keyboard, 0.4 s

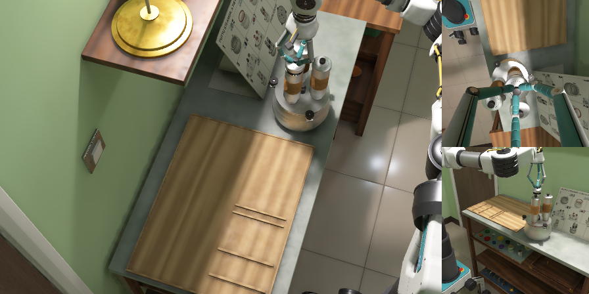R 150 1416 1028, -3 100 4, -53 -5 85, 11, tips 0 -9 199, 12 7 199, -11 7 199. Base. Camera 1747, -4 88 47, 100 4 0

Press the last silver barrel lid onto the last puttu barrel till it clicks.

> d1 f10 s2 i3 j2 x11
